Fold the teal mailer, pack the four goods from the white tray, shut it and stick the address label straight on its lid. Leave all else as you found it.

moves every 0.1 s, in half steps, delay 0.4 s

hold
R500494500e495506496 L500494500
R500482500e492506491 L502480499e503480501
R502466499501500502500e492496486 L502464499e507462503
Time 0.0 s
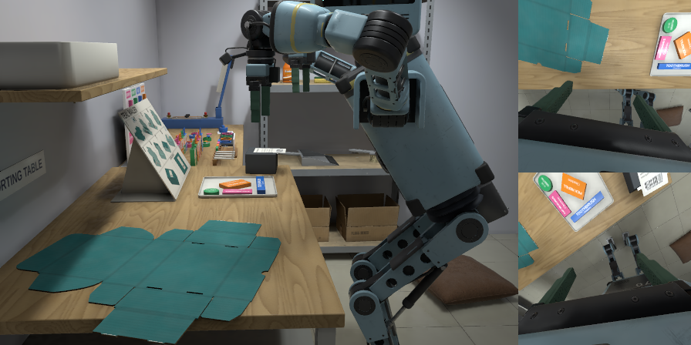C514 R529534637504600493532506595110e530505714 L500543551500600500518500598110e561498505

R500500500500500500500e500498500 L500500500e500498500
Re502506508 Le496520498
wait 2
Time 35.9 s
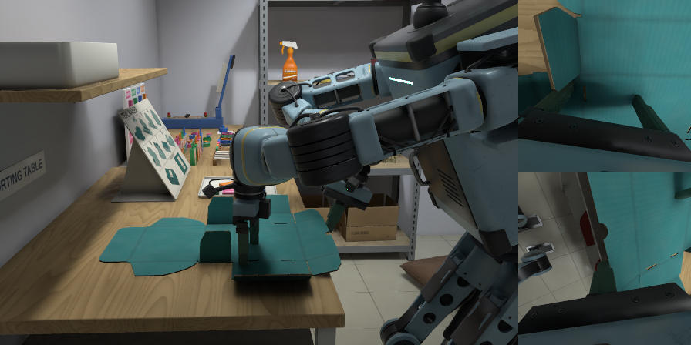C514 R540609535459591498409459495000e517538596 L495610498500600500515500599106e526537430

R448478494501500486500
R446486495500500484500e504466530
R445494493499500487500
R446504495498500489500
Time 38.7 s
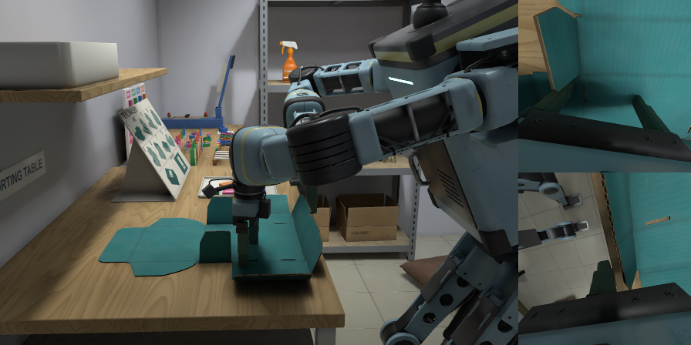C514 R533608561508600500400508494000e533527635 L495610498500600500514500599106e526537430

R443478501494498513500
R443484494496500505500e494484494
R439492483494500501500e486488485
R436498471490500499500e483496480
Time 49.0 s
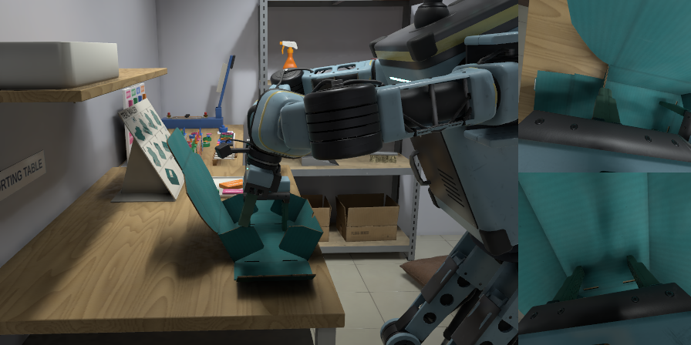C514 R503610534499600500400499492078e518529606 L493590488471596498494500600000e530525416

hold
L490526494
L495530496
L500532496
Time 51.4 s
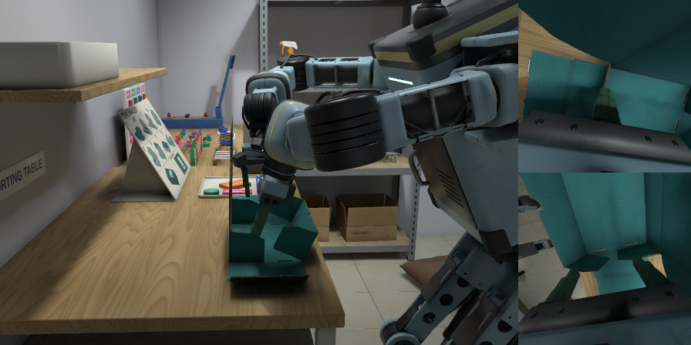C514 R504591546509600500401509493096e522518619 L499594488468595498493500600000e531528415

R490512499500500504500
R489512497500500507491
R489512497499500510500e501496502
R490512499498500513493e501494502
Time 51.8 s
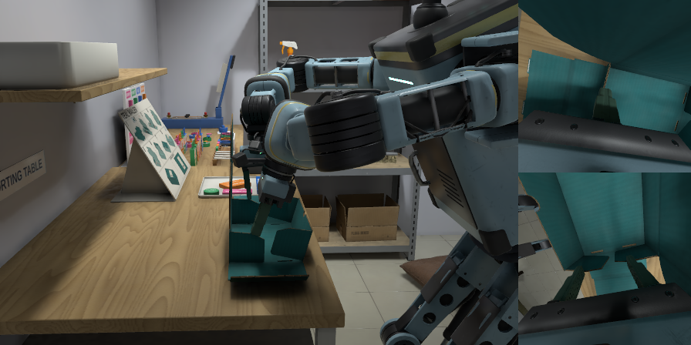C514 R503592546508600500401508493077e522519618 L499594488468595498494500600000e531528415

R495514499
R497514499
R499516498501500502500
hold
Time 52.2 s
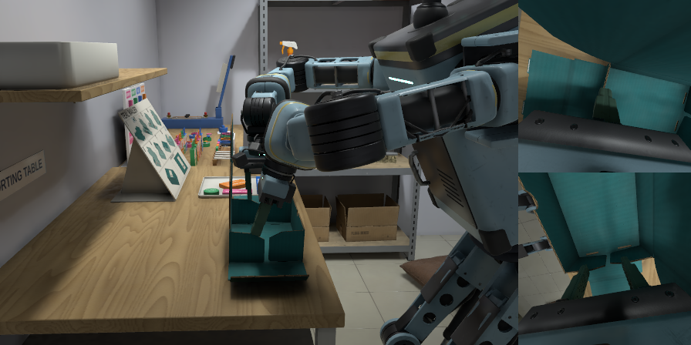C514 R501593546502600500400502492052e522519618 L499594488468595498494500600000e531528415

hold
L501504497
L505486492501500495500
L507460461511502491500
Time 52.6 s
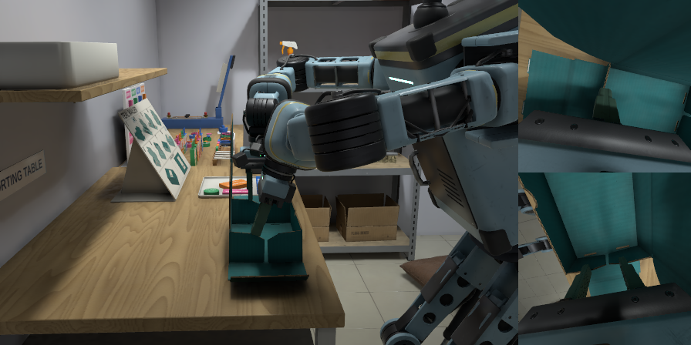C514 R500594546500600500400500492051e522519618 L499594488468595498493500600000e531528415

L511446424521502485500
L520464400525504480500
L526490391525504480500
L528512390526504482500
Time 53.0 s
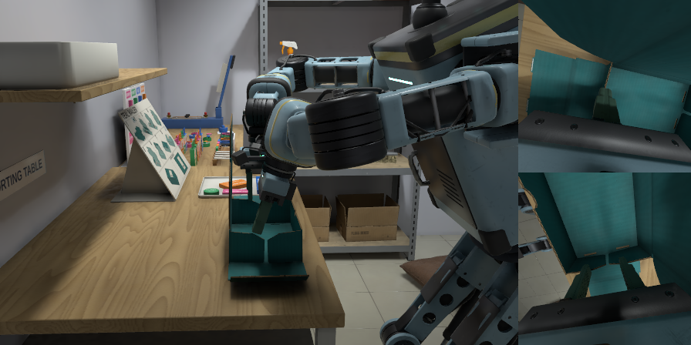C514 R500594546500600500400500492052e522519618 L500592487471596500494499600000e531528414

L523526393526504482500
L512550400525504480500e582504454
L503568415526502482500
L498572454530502492500
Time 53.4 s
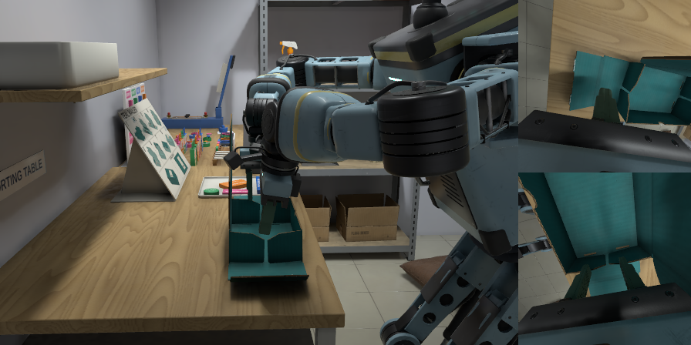C514 R500594546500600500400500492052e522519618 L505585465484597519495480598000e550524392

L500566496532502499500
L498550520526502501500
L496534528517500501500
L498520520508500502500
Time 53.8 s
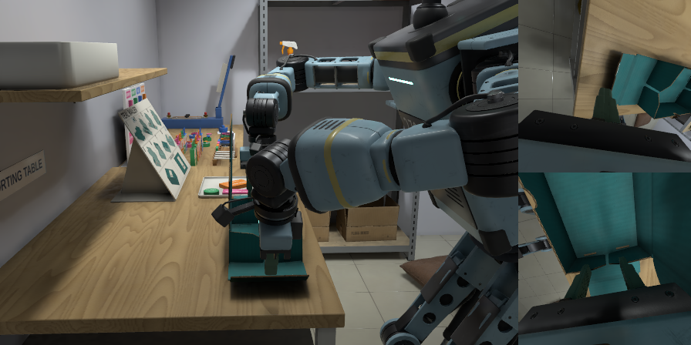C514 R500594546500600500400500492052e522519618 L507597445497592539493461592000e568526381

L500508507503500501500
hold
L498502501
hold
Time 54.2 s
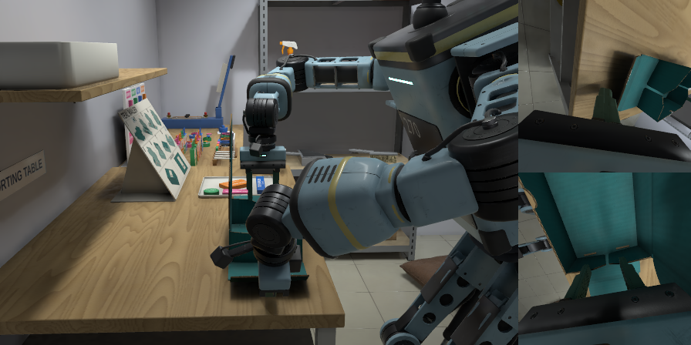C514 R500594546500600500400500492052e522519618 L507606449497584555494445583000e569532381

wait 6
L497496530517500501500
L494486557527500503500
L496468551513500502500
L495448535493500500500
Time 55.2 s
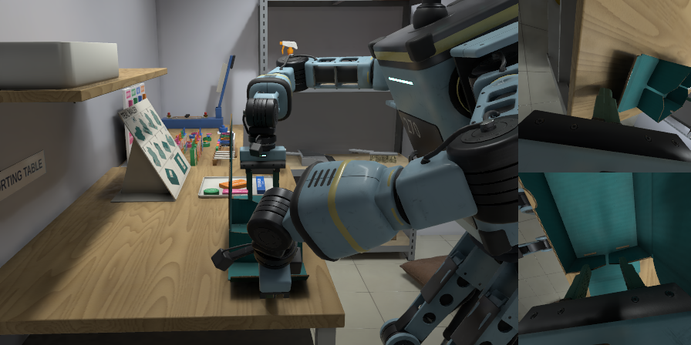C514 R500594546500600500400500492052e522519618 L507607449496583555494445583000e569533381

L496444533480500498500e472466507
L495446538476500498516
R498516501 L494454541477500497500
L495466538482498497529
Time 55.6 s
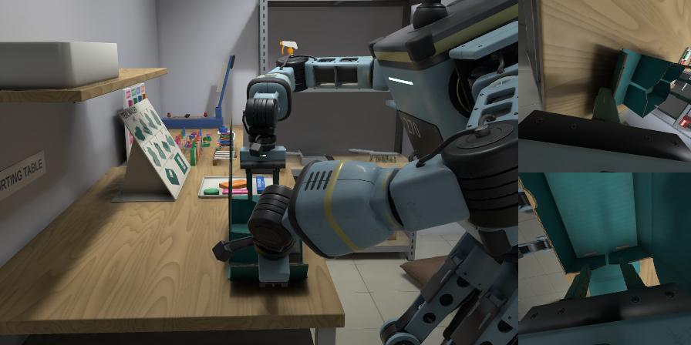C514 R500594546500600500400500492052e522519618 L506601459495577563494437577000e568534382

L494476541486500499500
L494484545490500499524
L494494548
L495502550500500500512
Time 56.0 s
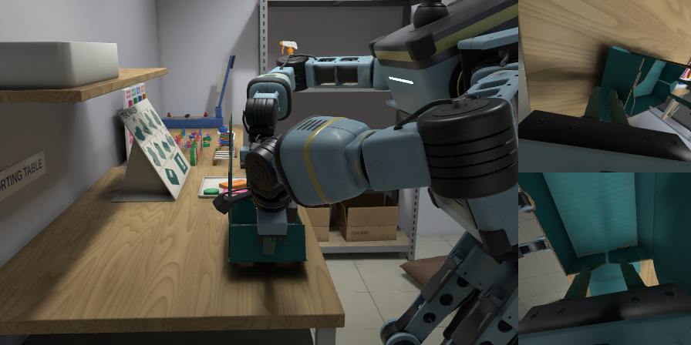C514 R500593546500600500400500492052e522518618 L506590467497587549493451587022e561528385

L495510554
L494516557e463506531
L491520559506498506500e470510527
L487522557506494515491
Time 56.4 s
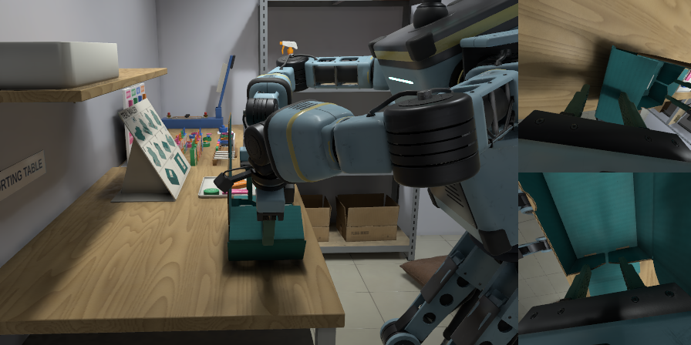C514 R500594545500600500400500492051e522519618 L505587476497590543493457590060e552526391

L487528540486490523500
L484528521460488526500
L482528508450486534500
L478530499454488539497
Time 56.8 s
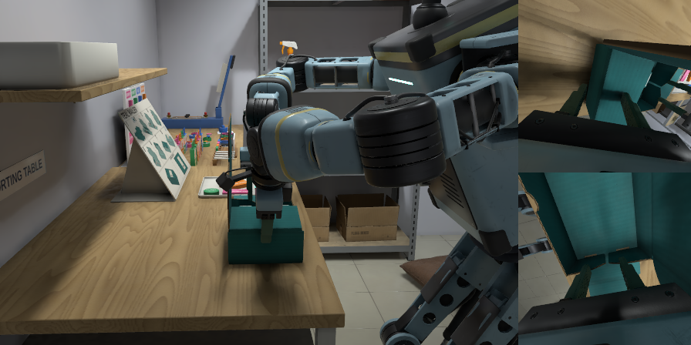C514 R500594545500600499400500492051e522519618 L504591489493589546493454588061e545528397

R500512504 L479528492464490542500
R499510503 L479526489477492544490
R499506503 L482522485486494539500
R498504501 L486518485489498532485
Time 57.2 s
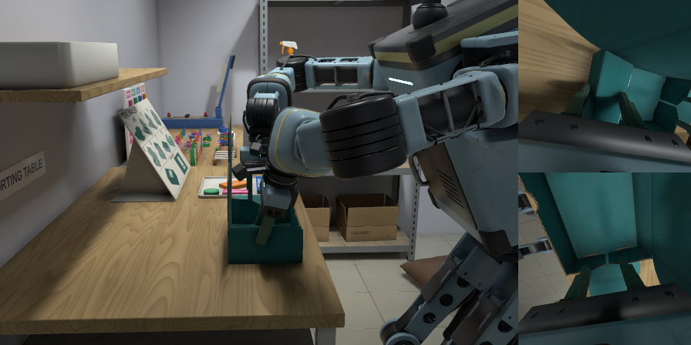C514 R500593545500600499400500493052e522519618 L501596493469593519493478597050e536529408

L491510485486498523500
L496506489484500512490
L497506490488500503490
L496504493496498500490
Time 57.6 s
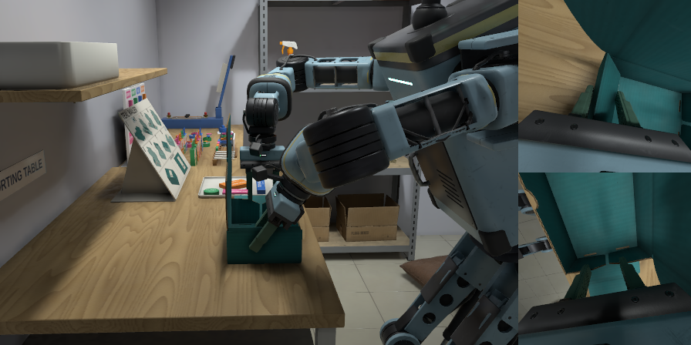C514 R500593546500600500400500493052e522519618 L497601490441581503493491599034e532534415

L497504495497498499490
L496504498497498499491
L496504498497498499492
L497504499497498499493
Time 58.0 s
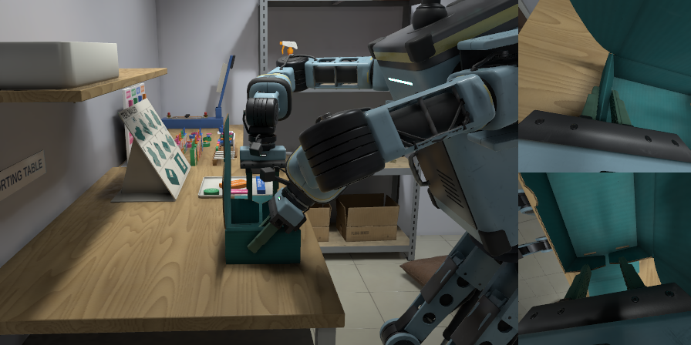C514 R500593546499600500400499492051e522519618 L496602488435576496493499600019e531536418

L497504499497498499494
L497504499498498501494
L497504499498498501495
L497504499497498499495
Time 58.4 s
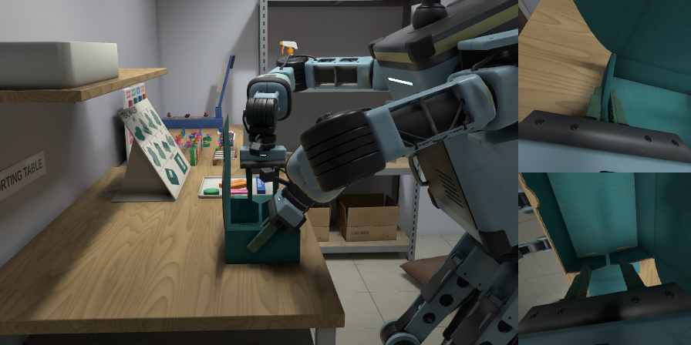C514 R500593546499600500400499492051e522519618 L496602488435576496494499600011e531535418

hold
hold
hold
hold
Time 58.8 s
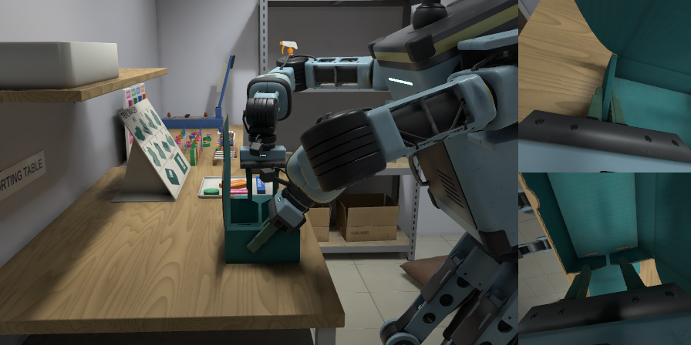C514 R500593546499600500400499492051e522519618 L496602488435576497494499600009e531535417

L498502501500496500500
hold
hold
hold
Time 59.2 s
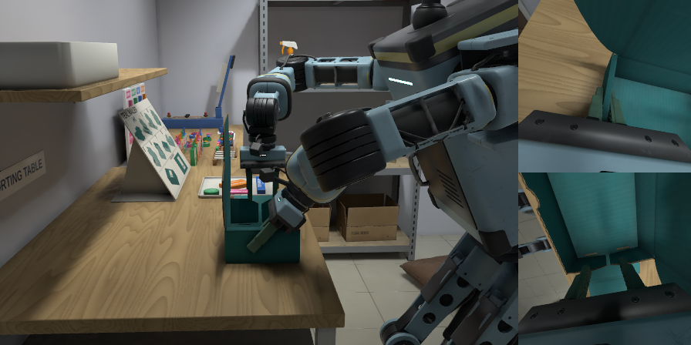C514 R500593546499600500400499492051e522519618 L496602488435576496494500600008e531535417

L497508499500498500507
L497514499
L499520498
L497524499499498498507
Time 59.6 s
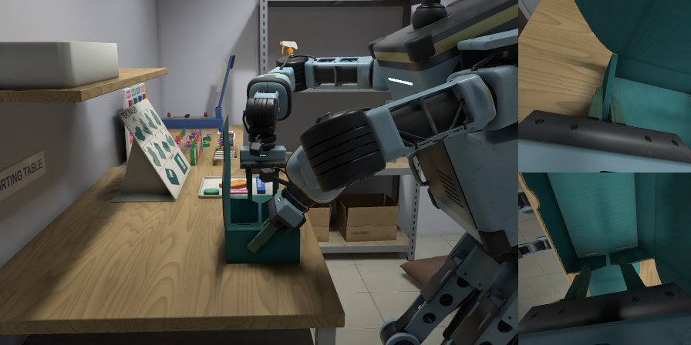C514 R500593546499600500400499492051e522519618 L496602488435576496494500600008e531535417

L497528499
L500528500500498496507
L500530500
R500504500 L500530500499498498500
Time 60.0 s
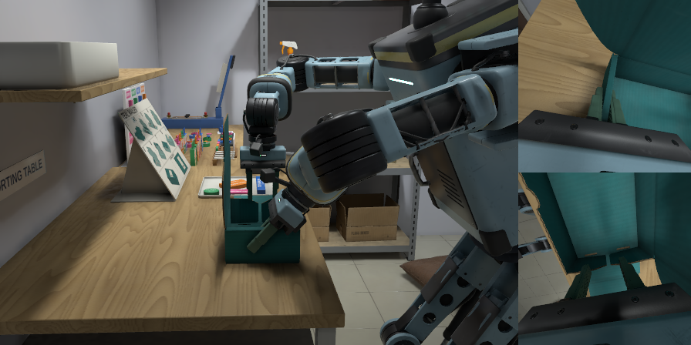C514 R500593546499600500400499492051e522519618 L496602488434575496494500600009e531536417

L498532501
L497534499
L497534499
L497536499
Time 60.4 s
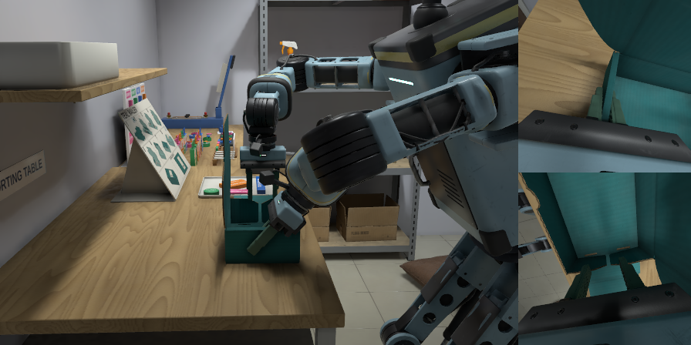C514 R500593546499600500400499492051e522519618 L496603488435576496493500600010e531536418

L497540499
L497540499
L497540499
hold
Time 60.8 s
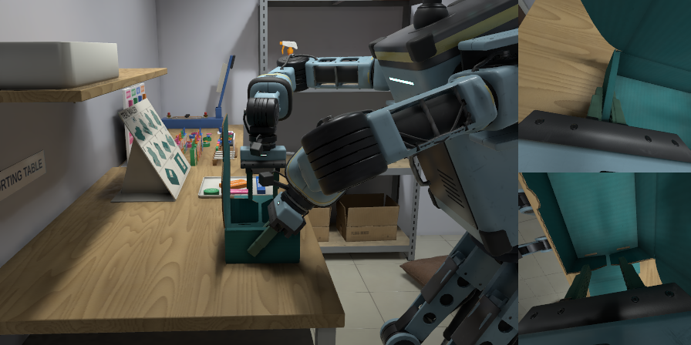C514 R500593546499600500400499492051e522519618 L496604488436577496493500600010e531537418

hold
hold
hold
hold
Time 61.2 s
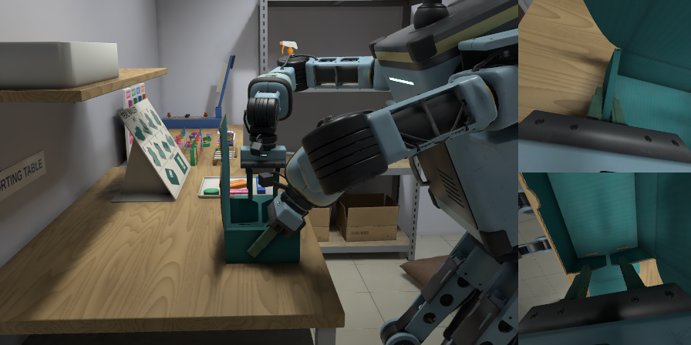C514 R500593546499600500400499492051e522519618 L496605488437577496493500600010e531537418

hold
R503484501499500498504 L495524499
R508464509498508497460 L495514499
R503458547492544491460 L495512499
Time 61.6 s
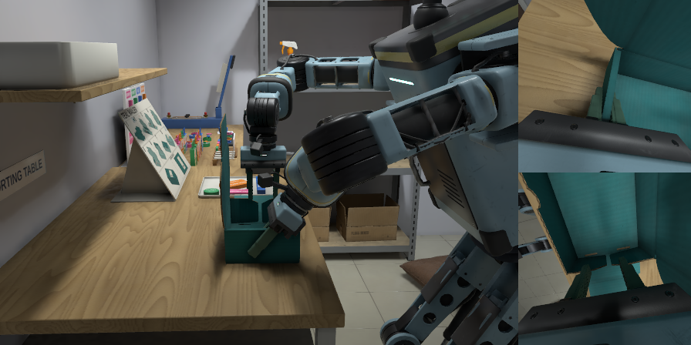C514 R500593546499600500400499492051e522519618 L496605488437578496493500600010e531537418

R498468587485582483460e558492594
R493484609481598479460e578500607
R487500610481600479500e582510598 L495512499
R483520608481600476500e582518584
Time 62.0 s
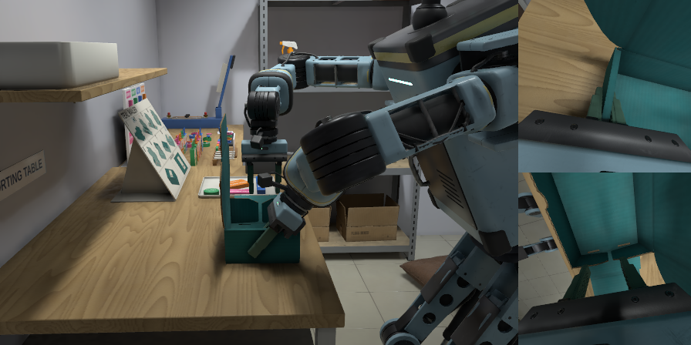C514 R501588548501600499400501499047e523517620 L496605488438578496493500600010e531537418

R477532602481600476500
R474552593482600478500
R476574577481594479500
R482572541475558485500
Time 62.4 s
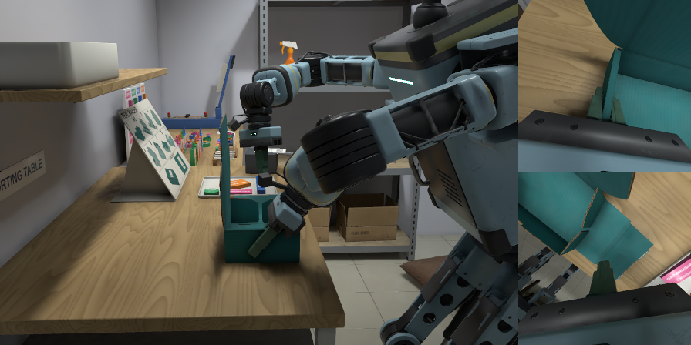C514 R500586571508598480427519565000e538517641 L496605488438578496494500600010e531536418

R493562504470518492500
R498548480474502499500
R500534472481500500500
R502518480490498499500e491508493
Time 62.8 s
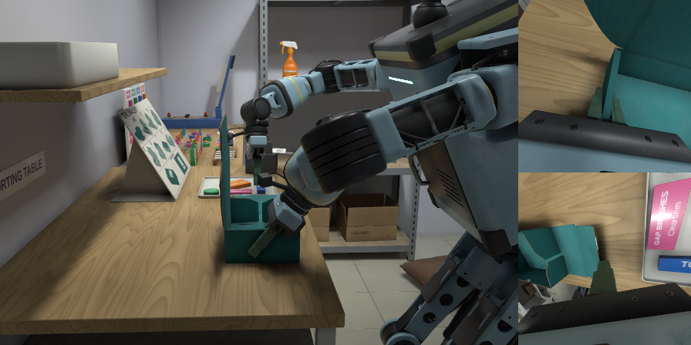C514 R495598590503592460491540591000e554523653 L496605488438578496494500600010e531536418

R499508491496498500500
hold
R500502500
hold
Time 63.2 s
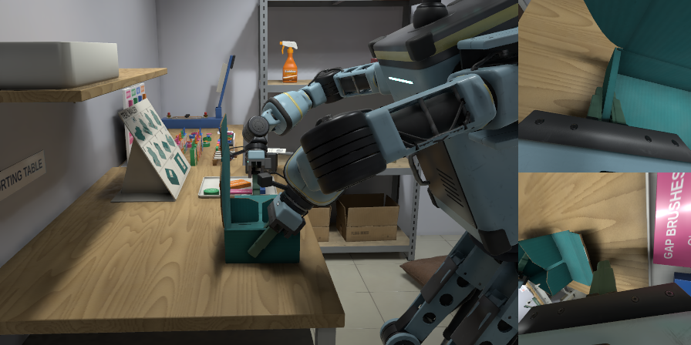C514 R495608586503583445495555583000e555530653 L496605488438578496494500600010e531536418

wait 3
R500502500
hold
hold
R500502500
hold
hold
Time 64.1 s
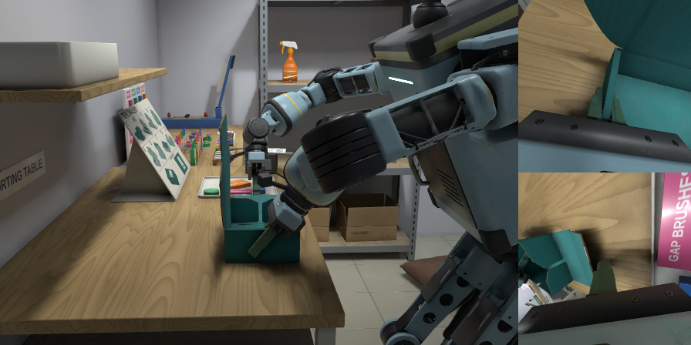C514 R495608585503583444494556582000e554530653 L496605488438578496494500600010e531536418

R509490472486504499500
R517476446474506499500
R513462451487504498500
R505448465507502500500
R500444465519500500500
R501448462523500500516e467462484
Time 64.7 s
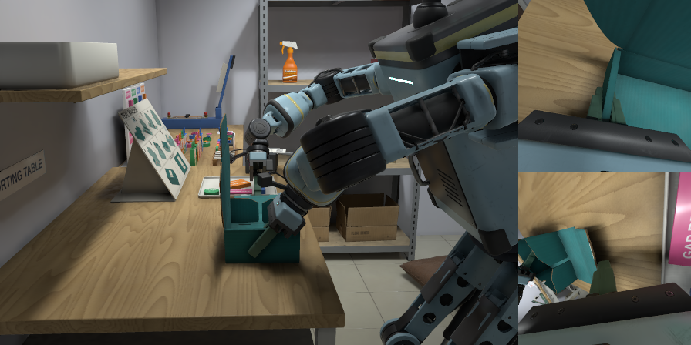C514 R497606581502578438496562578000e555531653 L496605488438578496494500600010e531536418

R503456461523500500500
R503464461519500500535
R502474460514498501500 L496512498
R501484458509498499524
